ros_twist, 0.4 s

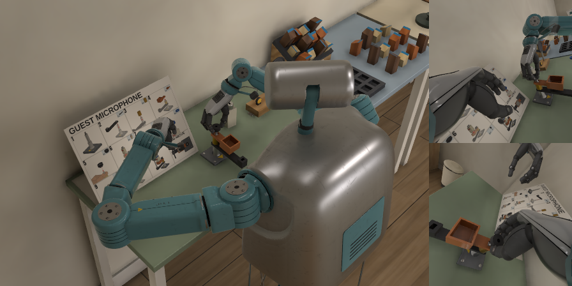R 525 -112 138, 0 0 -100, 26 97 0, 23, tips 15 27 124, 24 66 125, 7 65 125. L 507 98 223, 9 -45 -89, -75 56 -36, 37, tips 15 -20 125, 24 -73 125, 6 -73 125. Base. Camera -507 873 1379, 53 -50 -68, -69 -72 0

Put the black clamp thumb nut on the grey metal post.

right_twist: {linear: {x: 0.000, y: 0.001, z: -0.023}, angular: {x: 0.00, y: 0.00, z: 0.00}}
right_gripper: {position: 0.008}
right_thumb: {thumb_x: 0.004, thumb_y: -0.001, thumb_z: 0.000}
right_index: {index_x: 0.000, index_y: 0.000, index_z: 0.000}
right_middle: {middle_x: 0.000, middle_y: 0.000, middle_z: 0.000}
left_twist: {linear: {x: 0.000, y: 0.000, z: 0.000}, angular: {x: 0.00, y: 0.00, z: 0.00}}
left_gripper: {position: 0.037}
left_thumb: {thumb_x: 0.000, thumb_y: 0.000, thumb_z: 0.000}
left_index: {index_x: 0.000, index_y: 0.000, index_z: 0.000}
left_middle: {middle_x: 0.000, middle_y: 0.000, middle_z: 0.000}
cmd_vel: {linear: {x: 0.000, y: 0.000}, angular: {z: 0.000}}
